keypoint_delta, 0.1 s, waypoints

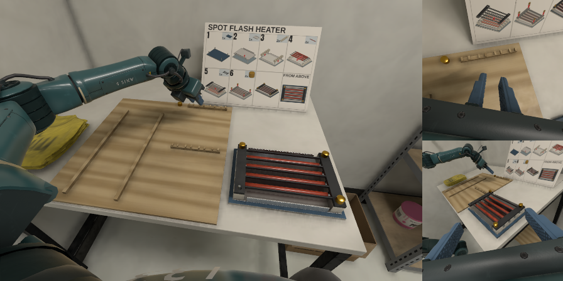R 395 276 180, -70 31 65, 68 0 73, 110. L -50 380 610, 33 81 48, 83 -1 -55, 23. Base. Camera 472, 0 68 73, 100 0 0

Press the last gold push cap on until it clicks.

R500500500 L456510572463499535451500507 B500500500
